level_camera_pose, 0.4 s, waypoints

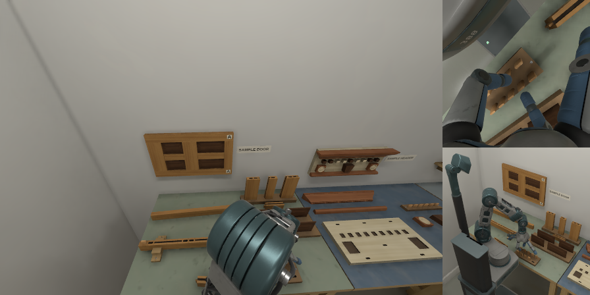R 180 694 258, -1 100 1, -5 -1 100, 30, tips 0 -24 157, 124 0 138, 0 24 157, -124 0 138. Base. Camera 784, 0 52 86, 100 0 0
R545674314499600501495499600030t500500500i500500500m500500500r500500500 B500500500

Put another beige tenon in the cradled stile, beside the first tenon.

R564677311500600501495499600030
